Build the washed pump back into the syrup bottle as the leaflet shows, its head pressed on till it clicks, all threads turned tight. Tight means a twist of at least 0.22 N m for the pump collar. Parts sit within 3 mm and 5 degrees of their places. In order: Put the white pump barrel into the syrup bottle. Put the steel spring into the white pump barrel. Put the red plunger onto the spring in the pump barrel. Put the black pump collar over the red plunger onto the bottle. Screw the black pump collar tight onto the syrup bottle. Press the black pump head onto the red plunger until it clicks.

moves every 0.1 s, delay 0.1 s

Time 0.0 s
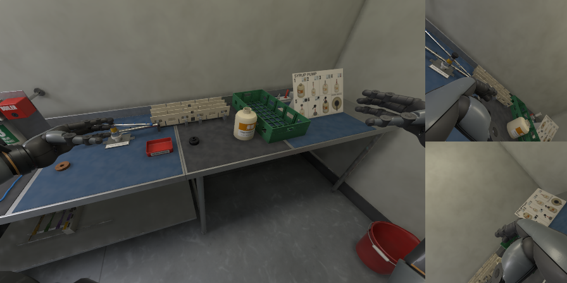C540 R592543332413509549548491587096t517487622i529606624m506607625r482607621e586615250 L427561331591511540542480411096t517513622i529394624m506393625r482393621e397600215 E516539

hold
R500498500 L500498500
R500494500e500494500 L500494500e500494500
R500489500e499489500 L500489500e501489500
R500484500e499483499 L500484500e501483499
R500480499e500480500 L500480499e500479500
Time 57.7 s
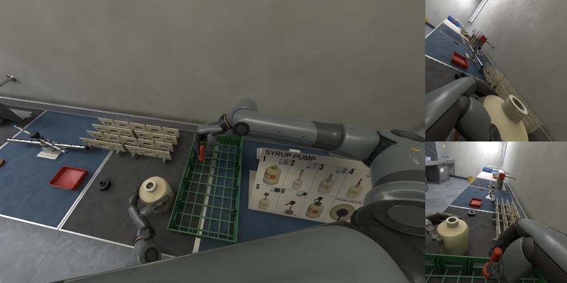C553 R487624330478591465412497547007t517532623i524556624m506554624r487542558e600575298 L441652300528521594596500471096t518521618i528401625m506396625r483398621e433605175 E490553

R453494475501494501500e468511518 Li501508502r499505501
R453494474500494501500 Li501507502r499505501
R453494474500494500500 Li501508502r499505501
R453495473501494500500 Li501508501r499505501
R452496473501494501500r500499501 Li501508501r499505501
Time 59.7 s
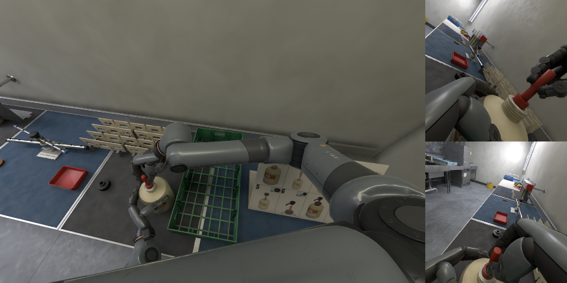C553 R442628304483592466404494529007t517532624i524556625m506554624r487543558e563590308 L441652300528521594596500471096t518521618i528401625m506396625r483398621e433605175 E490553

R500506500 Li501508502r499505501
R500505501 Li501508501r499505501
R500506501 Li501508501r499505501
R500506500 Li501508501r499505501
R500504500 Li501507502r499505501
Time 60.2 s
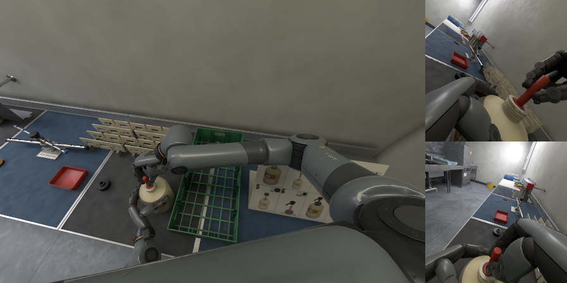C553 R442632304483592466404494529007t517532624i524556625m506554624r487543558e563591307 L441652300528521594596500471096t518521618i528401625m506396625r483398621e433605175 E490553

Li501507502r499505501
Li501508502r499505501
Rt500505498m500500501r500499501 Li501508501r499505501
Rt500505499 Li501508501r499505501
Rt500502499i500498499 Li501508501r499505501
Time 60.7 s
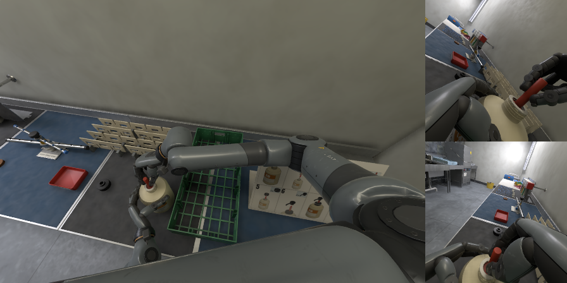C553 R442633304483592466404494529007t517532624i524556625m506554624r487542559e563591307 L441652300528521594596500471096t518521618i528401625m506396625r483398621e433605175 E490553

Rt501500500i500501500m500500499r500501499 Li501508502r499505501
Rt501499500m500501499 Li501507502r499505501
Rt501498500i500502500m500502499 Li501508502r499505501
Rt500497500i500502500m500503500 Li501508501r499505501
Rt500496500i500503500m500504500 Li501508501r499505501
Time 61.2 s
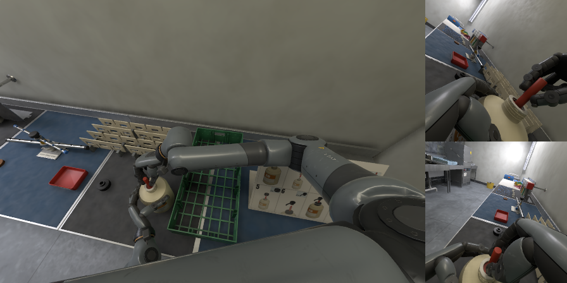C553 R442633304483592466404494529010t517530623i524558625m506555624r486543558e563591307 L441652300528521594596500471096t518521618i528401625m506396625r483398621e433605175 E490553

Rt500492500i501511500m500512501r500499504 Li501508501r499505501
Rt500488500i501515500m500517501r500499505 Li501508502r499505501
Rt500485500i502518500m500520501r500499505 Li501507502r499505501
Rt500486500i501515500m500517500r500499504 Li501508502r499505501
Rt500492500r500499504 Li501508501r499505501
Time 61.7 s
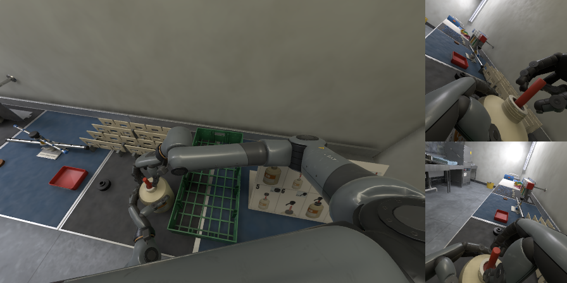C553 R442633304483592466404494529039t517518624i526573625m506573625r487542563e563591307 L441652300528521594596500471096t518521618i528401625m506396625r483398621e433605175 E490553

Rt500497500 Li501508501r499505501
Ri500502500 Li501508501r499505501
Li501507502r499505501
R502489506 Li501507502r499505501
R506472516 Li501508502r499505501
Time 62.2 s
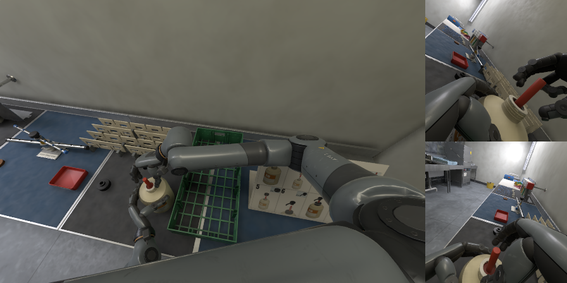C553 R442632304483592465404494529057t517510624i527583625m506583625r487541567e563591307 L441652300528521594596500471096t518521618i528401625m506396625r483398621e433605175 E490553

R498464522502499499500 Li501508501r499505501
R483467523505498497500 Li501508501r499505501
R466475519509496495500e460473518 Li501508501r499505501
R456483514513495494500 Li501508502r499505501
R452489510514494493500 Li501507502r499505501
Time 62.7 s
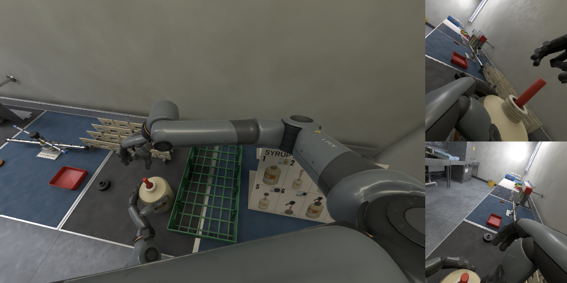C553 R433617314489596474403496524057t517510624i527583625m506583625r487541567e555580314 L441652300528521594596500471096t518521618i528401625m506396625r483398621e432605175 E490553

R453491509515494493500 Li501508502r499505501
R465493507512496495500 Li501508501r499505501
R484497503 Li501508501r499505501
Li501508501r499505501
Li501507501r499505501
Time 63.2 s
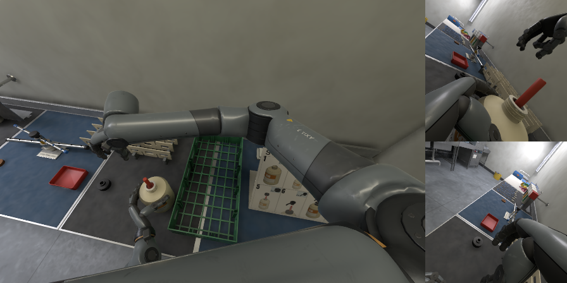C553 R417613318499600491401501517057t517510624i527583625m506583625r487541567e532570315 L441652300528521594596500471096t518521618i528401625m506396625r483399621e433605175 E490553

Li501507502r499505501
Li501507502r499505501
Li501508502r499505501
R499501500 Li501508501r499505501
Li501508501r499505501
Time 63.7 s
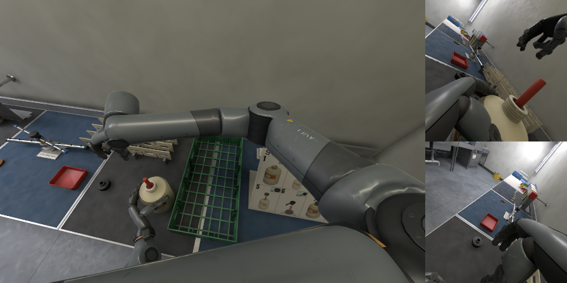C553 R417613318498600491402500517057t517510624i527583625m506583625r487541567e532570315 L441652300528521594596500471096t518521618i528401625m506396625r483399621e433605175 E490553

Li501508501r499505501
Li501507501r499505501
Li501507502r499505501
Li501507502r499505501
R501500501 Li501508502r499505501
L501501501i501508501r499505501 B500500502
R501500501 Li501508501r499505501 B500500504
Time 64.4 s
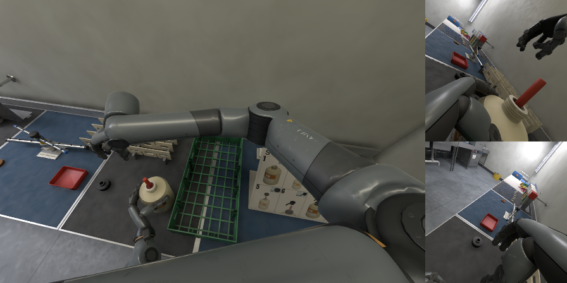C553 R417614318498600491402500517057t517510624i527583625m506583625r487541567e532570315 L441652300528521594596500471096t518521618i528401625m506396625r483399621e433605175 E490553

R501500501 L501501501i501508501r499505501 B500500506
R502500502 L501501501i501507501r499505501 B500500507
R503500503500501500500 L502501501500501500500i501507502r499505501 B500500508
R504500503 L502501502i501507502r499504501 B500500509
R505500504500502500500 L503501502500502500500i501508502r499504501 B500500510
